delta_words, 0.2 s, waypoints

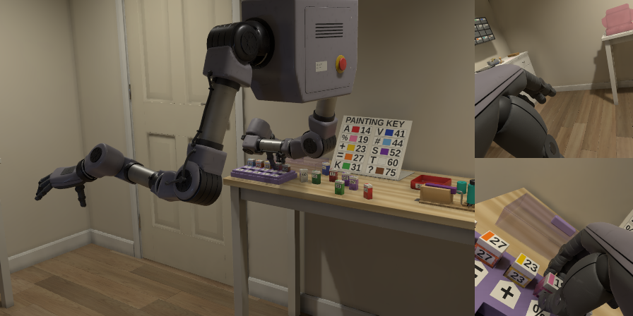R 143 523 2161, 13 98 17, 60 -22 77, 17, tips 15 29 125, 22 61 126, 5 61 126, -12 42 56, -28 40 51. L -517 450 1544, -30 87 39, 94 34 -5, 96, tips 15 12 123, 26 -105 124, 5 -106 125, -16 -106 122, -40 -102 103. Base. Camera 572, -1 22 98, 100 3 0

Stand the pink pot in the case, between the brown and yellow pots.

R up 30 near 10 open 15t500494500i501508500m500508500r500499505l501499504 L right 0 B500500500
